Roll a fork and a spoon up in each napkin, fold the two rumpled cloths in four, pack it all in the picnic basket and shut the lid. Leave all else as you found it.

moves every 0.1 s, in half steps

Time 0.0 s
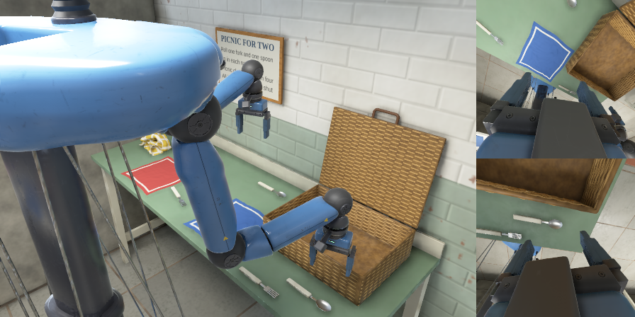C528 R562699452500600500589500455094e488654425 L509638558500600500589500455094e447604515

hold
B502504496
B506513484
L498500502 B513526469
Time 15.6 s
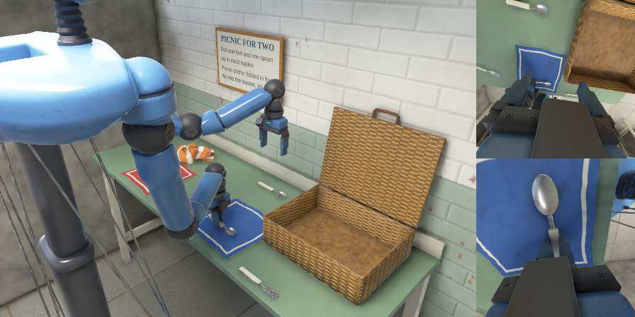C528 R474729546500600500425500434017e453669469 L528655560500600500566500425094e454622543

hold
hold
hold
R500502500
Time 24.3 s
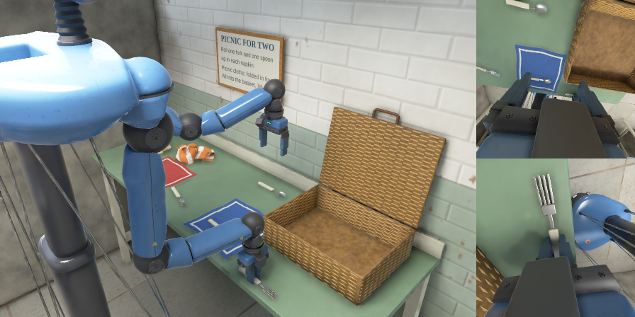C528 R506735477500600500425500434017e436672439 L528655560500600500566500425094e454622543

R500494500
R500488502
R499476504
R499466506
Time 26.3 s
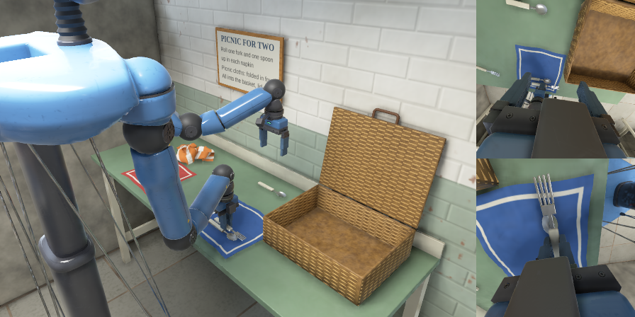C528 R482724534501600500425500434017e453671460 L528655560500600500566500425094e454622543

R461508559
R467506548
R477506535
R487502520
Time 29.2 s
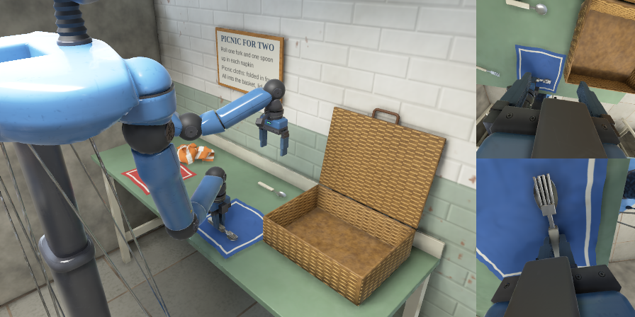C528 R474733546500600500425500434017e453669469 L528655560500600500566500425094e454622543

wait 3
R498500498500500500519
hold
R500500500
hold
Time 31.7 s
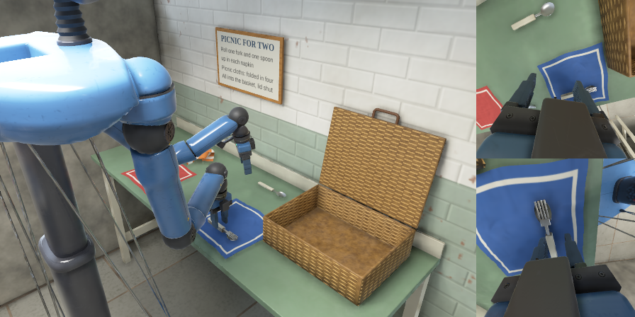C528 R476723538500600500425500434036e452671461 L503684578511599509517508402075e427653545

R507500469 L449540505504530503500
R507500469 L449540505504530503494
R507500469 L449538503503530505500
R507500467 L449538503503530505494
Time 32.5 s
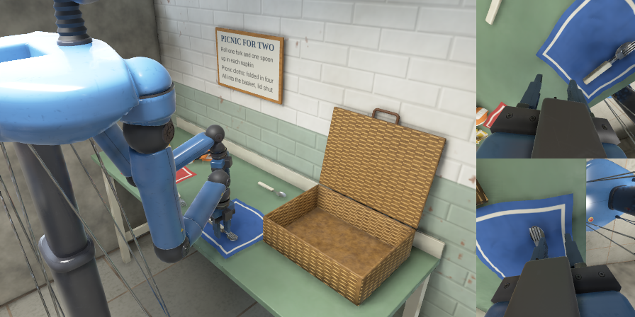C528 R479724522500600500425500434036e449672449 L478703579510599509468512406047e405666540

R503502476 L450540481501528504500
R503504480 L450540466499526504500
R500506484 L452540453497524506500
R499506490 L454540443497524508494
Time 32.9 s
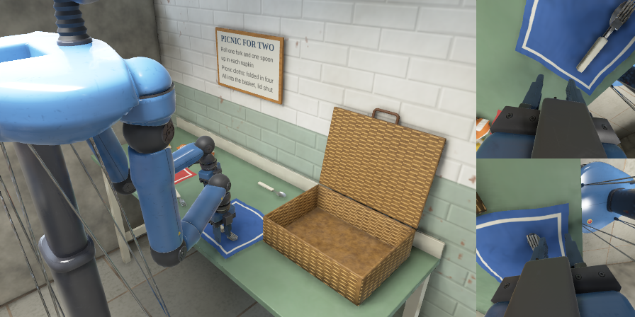C528 R479725518500600500425500434036e447672446 L467712571508599506449510414042e393670534

R499506492 L454540441497524508500
R497506490 L454540439495524507500
R497506490 L452540438495524507500
R497506492 L454540441497522508495
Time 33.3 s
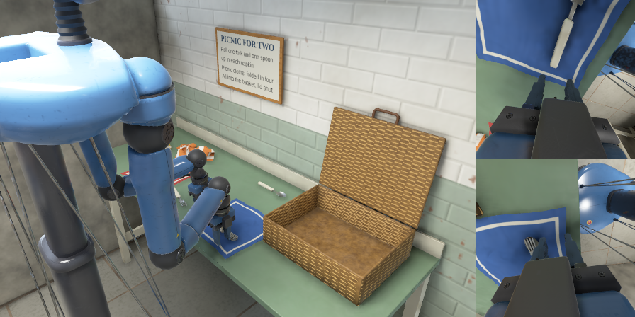C528 R479726516500600500425500434036e446672444 L457721557503600502434504425036e382672528

R499506494 L459536448497520506500
R499504494 L466530457497518504500
R499504496 L476520468497512504500
R500502498 L485512480497506504500
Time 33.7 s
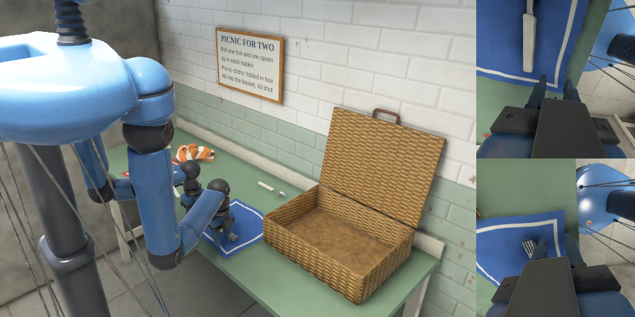C528 R478727515500600500425500434036e446672442 L450727548500600501426501433036e374672525

L493506491498504502500
hold
hold
R498502500 L500502500
R498506500 L500504500
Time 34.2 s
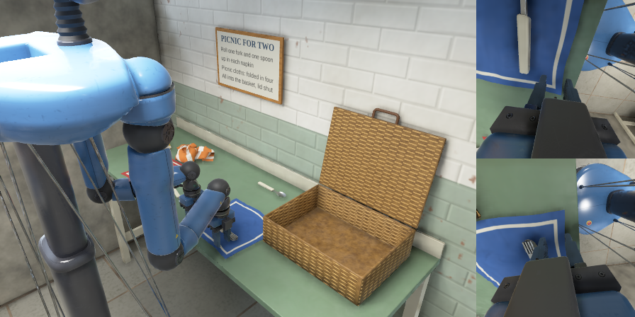C528 R479727515500600500425500434036e446672442 L450728548500600500425500434036e374672524

R500510500 L500508500
R500514500500500502500 L500514500
R500520498 L502518500
R500522500 L502522500
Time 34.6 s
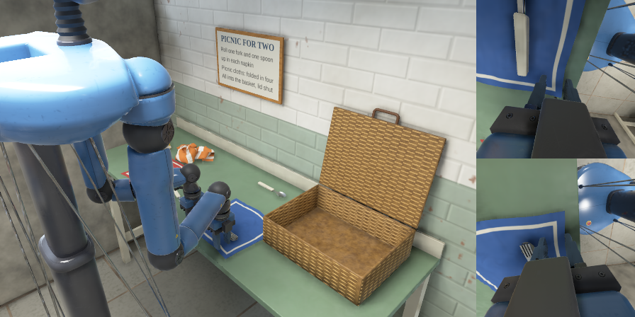C528 R478730515499600500425499434036e446672442 L450730548500600500425500434036e374672524

R500520500 L500520500500498498500
R500516500 L500514500
R500512500 L500510500
R500506500 L500506500
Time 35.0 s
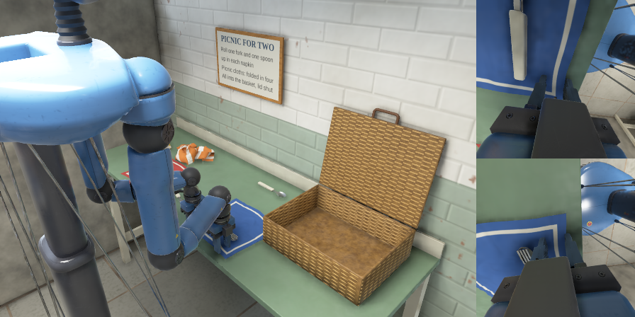C528 R479734515499600500425499434036e446672442 L450734548500600500425500433036e374672524

R500502500
hold
R500500500 L500500500
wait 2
R500500500 L500502500
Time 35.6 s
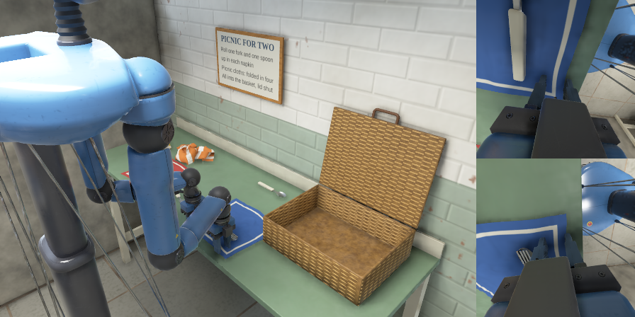C528 R479735515499600500425500434036e446672442 L450735548501600500425500433036e374672524

R500502500 L500504500
R500504500 L500506500
L500506500
L500504500
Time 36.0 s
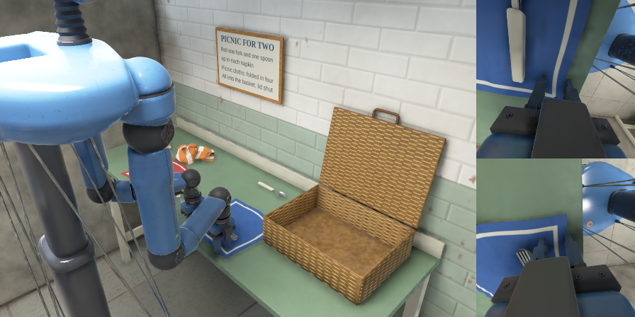C528 R479736515499600500425500434036e446672443 L450736548501600500425500433036e374672524

R500502500500500500495 L500504500500500500495
R502502500 L502506502
R504502503
R503504505500500500496 L503504505
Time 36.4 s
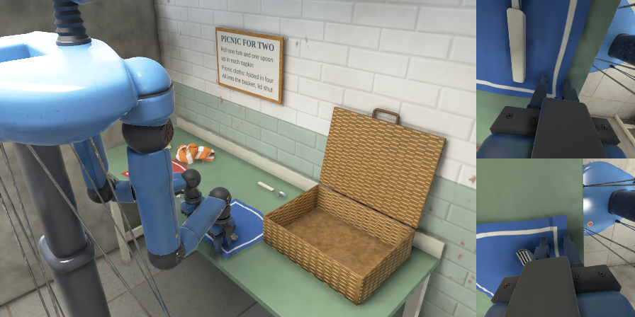C528 R479736515500600500425500434030e446672443 L450736548500600500425500433032e374672525

R503504505500500500496 L505504505500500500496
R504504503500500500496 L505504505
R506504503500500500496 L503504505500500500496
R505504505500500500496 L503504505
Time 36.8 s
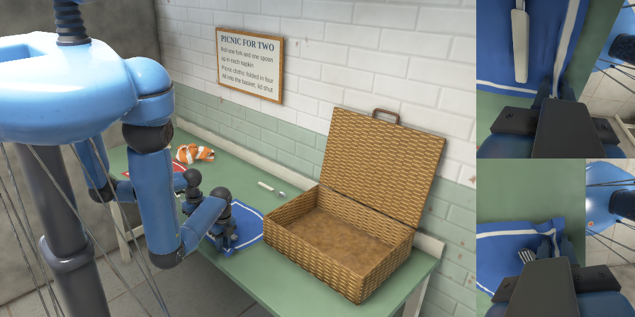C528 R479736516500600500425500434023e446672444 L451736549500600500425500433024e375672525

R503504505500500500496 L503504505500500500496
R504504503500500500496 L503504505
R506504503500500500496 L503504505500500500496
R506504503500500500496 L503504505
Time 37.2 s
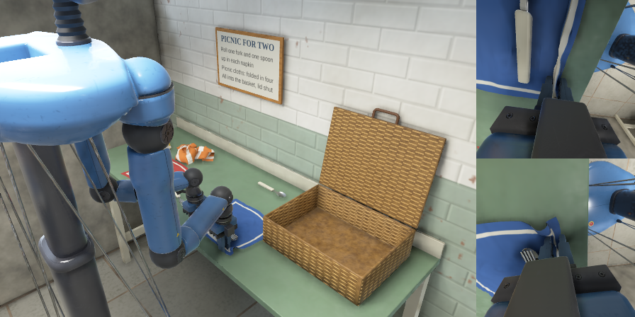C528 R480736517500600500425500434014e447672444 L452736550500600500425500433016e376672525

R504504503500500500496 L503504505500500500496
R504504503500500500496 L503504505
R504504503500500500497 L503504505500500500497
R503506505500500500497 L505504505
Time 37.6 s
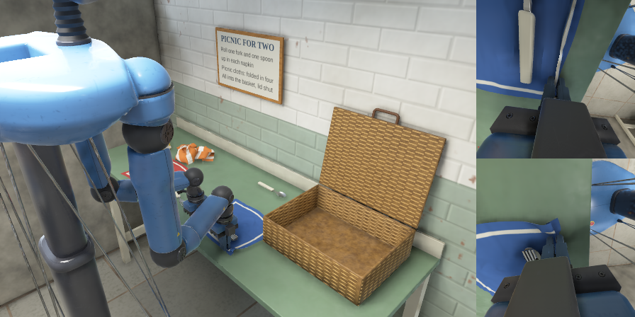C528 R481736517500600500425500434008e447672445 L452736550500600500425500433008e377672525

R504506503 L505504505500502500497
R504506501500500500497
R502504500
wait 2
R502502500 L500502500
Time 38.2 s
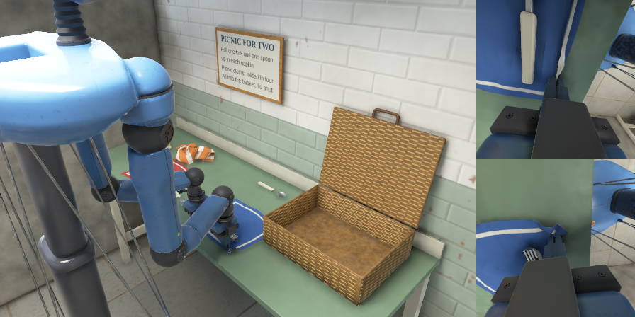C528 R481736518500600501425500434002e447672446 L453736551500600500425500434005e378672526

R504500501498498500505 L502500502
R506494503 L504494503
R505488505498500502500 L503488505
R507484505497500504500 L505482505500500502500
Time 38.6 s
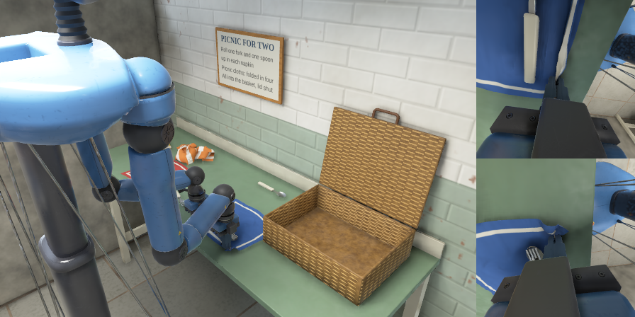C528 R482734519499600499425499434002e448672447 L454735551500600500425500434005e378672526

R507482505495500503500 L507482505497500506500
R509484507493500507500 L507484507495500507500
R511486510491500509500 L509486509493500509500
R511486510490500511500 L511486510490500511500
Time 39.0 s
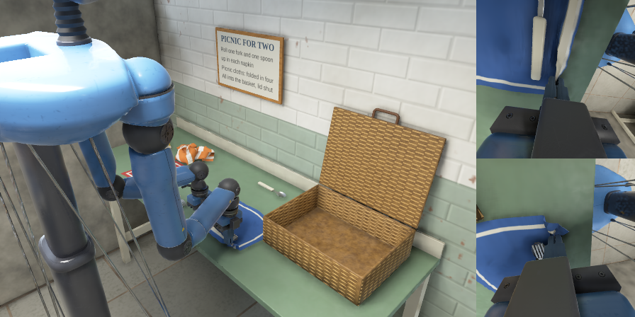C528 R484731520494600495425492434002e451672452 L455731553495600496425494434005e383672528

R511488510490500513500 L511486510490500513500
R511488510488500512500 L511488510490500515500
R511490510488500512500 L511490510488500514500
R513492510488500514500 L511492510488500514500
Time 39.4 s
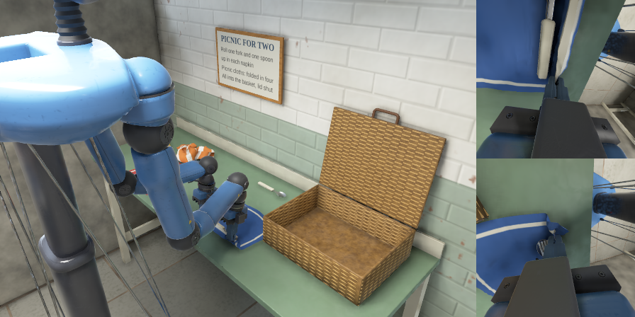C528 R487728522485598486427480435002e456670461 L458728555485598487426480435005e393670532

R513494510486500516500 L513494510488500514500
R513494510486500514500 L512496512486500514500
R512496512488500514500 L512496512486498514500
R512500512488500514500 L513498510488500514500
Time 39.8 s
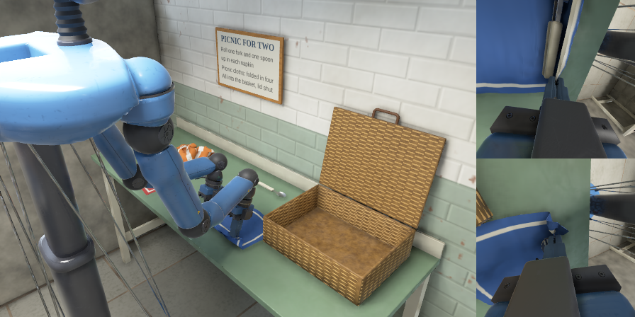C528 R489727524475594477429466438002e463667471 L460727557476594478429467437005e403667538

R513502510488500514500 L511502510488500514500
R511504508488500514500 L511504510488500514500
R507504507490500511500 L509502509490500511500
R505502505493500507500 L507500507495500507500
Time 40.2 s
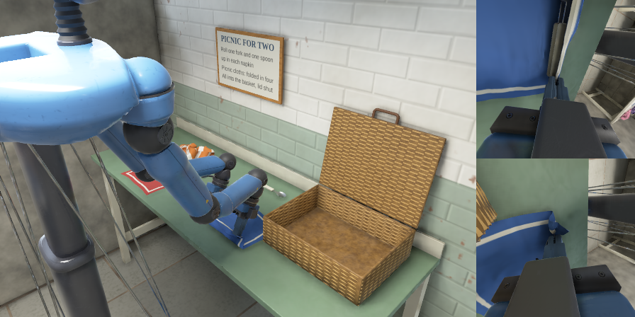C528 R492728527464588468434452442002e470662480 L463728559465588469434453442005e413662543

R504500503495500505500 L504500503497500504500
hold
L498500500500500500500
hold
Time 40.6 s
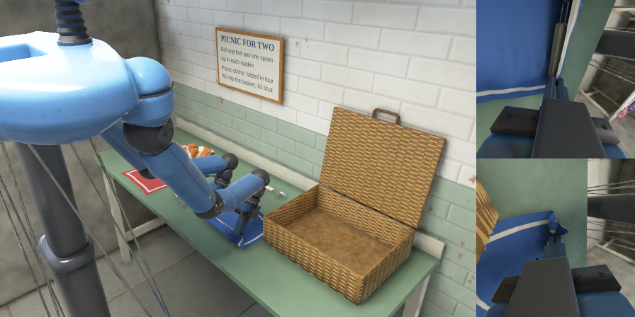C528 R492728527462586466436449443002e472660482 L464728560463587467435451442005e415661545

hold
R502500502 L502500502498500502500
R503500505497500504500 L504500503495500505500
R505498505495500505500 L507500505495502507500
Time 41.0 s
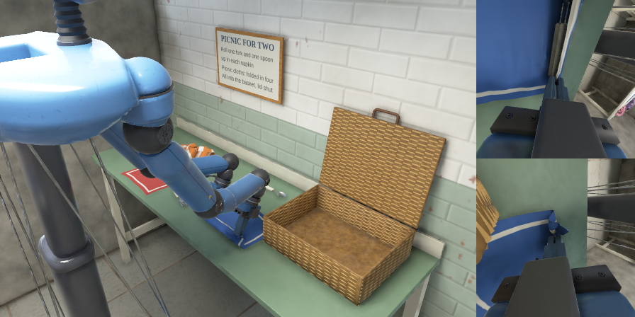C528 R493728528461585465436448443002e472659483 L464728560461586466436448443005e417659546

R507498505493500507500 L509500507493502507500
R505498505495500507500 L505498505493500507500
R503498505 L504498503495500505500
R500500502498500502500
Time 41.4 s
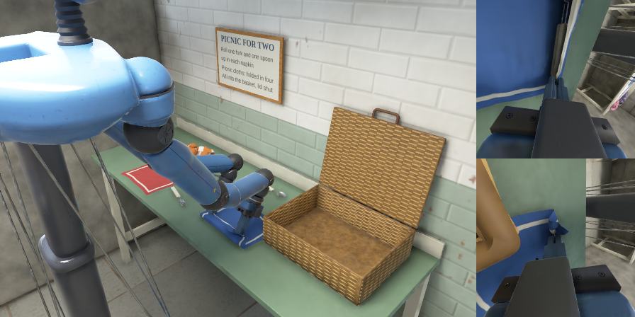C528 R494728529457582463438443445002e476656488 L465728561457582462438442446005e423655549

hold
R500498500
hold
R500500498500500500514 L500500500500500500511
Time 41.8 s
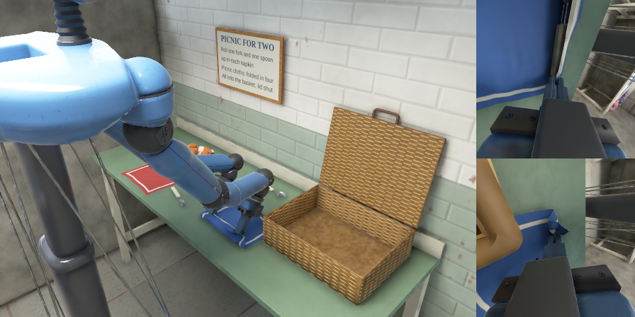C528 R494728529457582462439443446002e476655488 L465728561457582462438442446005e423655549

hold
hold
R500498500
hold
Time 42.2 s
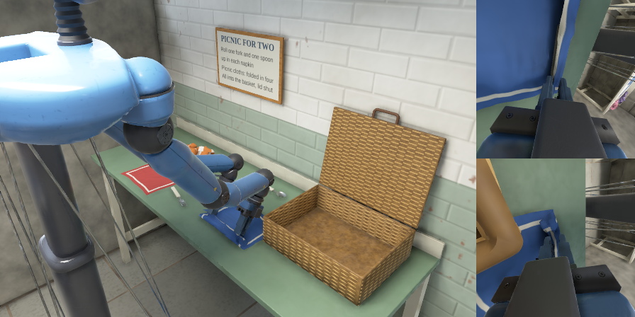C528 R494728529457582462439443446016e476655488 L465728561457582462438442446014e423655549

hold
hold
hold
R502500502 L502500502
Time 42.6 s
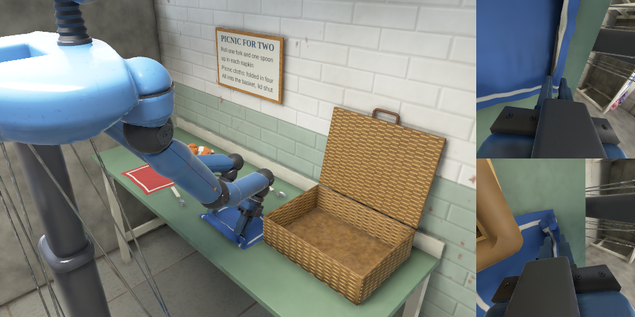C528 R494728529457582462439443446016e476655488 L465728561457582462438442446016e423655549

R503500505 L503500505
R507500507 L507500507
R511502510 L511502510
R514502512 L514502512
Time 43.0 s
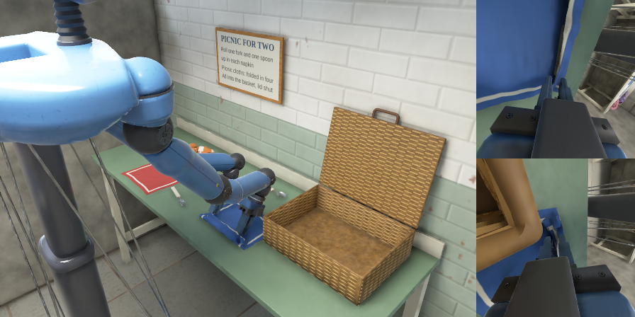C528 R496728530457582462439443446016e478653491 L467728563457582462438442446016e426652551

R516504513502502498500 L516502514502498500500
R518502515 L518502515502498498500
R518502517503500496500 L520502517503500496500
R520502517505500495500 L520502517505500495500
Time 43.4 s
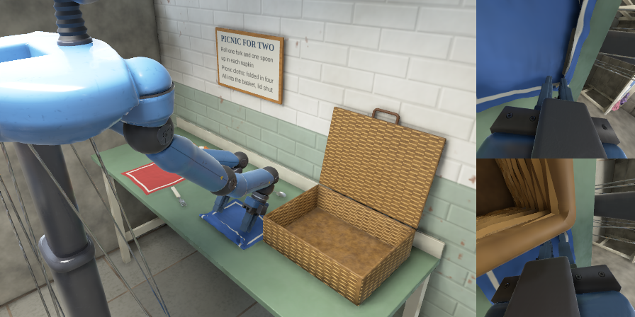C528 R500729534459583464437445445016e482648495 L471729567458583463438444445016e432646555

R520502517505500495500 L520502517507500493500
R522500517507500493500 L520500517507500493500
R523498520510500489506 L523498520507500491506
R523498520512500486500 L525496522512500486500
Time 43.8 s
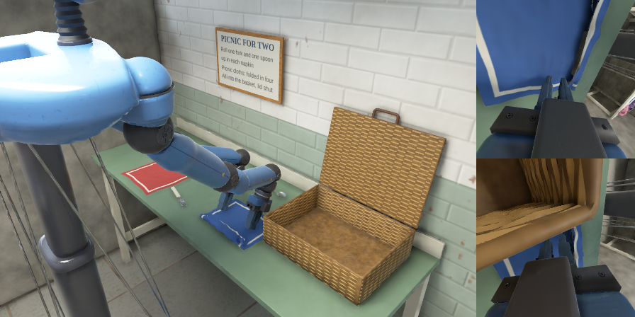C528 R505729539464588469434453442016e484645497 L476729571464588468434452442016e434643556

R523494522515500482513 L523494522515500482513
R523490522517500480500 L523492520517500480500
R523488522519500479505 L525488520519500479518
R521488519517500478500 L521486519519500479500
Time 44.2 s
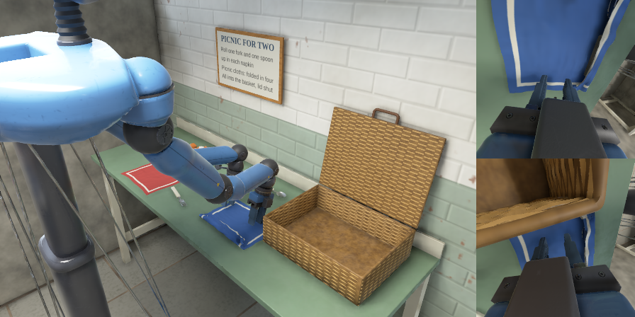C528 R510727543478596482428472437034e479652491 L482727576478596481428471436034e427651552

R520488515515500482500 L518488517517500482500
R514492512512500488500 L514494512512500488500
R509496507507500493500 L511496508507500493500
R503498505503500496500 L504498503503500496500
